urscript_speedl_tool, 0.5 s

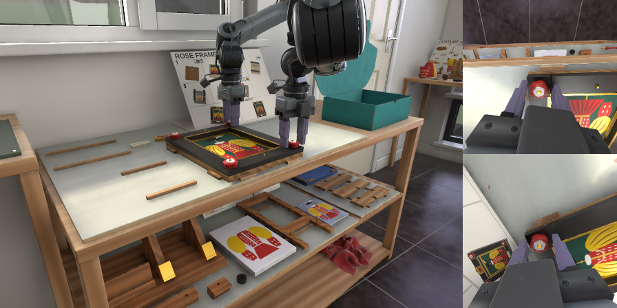R -2 270 1008, 0 100 0, 42 0 -91, 46. L 166 269 789, 0 100 0, -91 0 -42, 46. Base. Camera 326, 0 36 93, 100 1 0

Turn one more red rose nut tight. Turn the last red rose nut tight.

speedl(in_tool([0.000, 0.000, 0.001, 0.00, 0.00, -0.10]), a=5) # right
rq_move(196) # right
speedl(in_tool([0.000, -0.001, 0.001, 0.00, 0.01, -0.08]), a=5) # left
rq_move(196) # left
set_base([0.000, 0.000, 0.000])
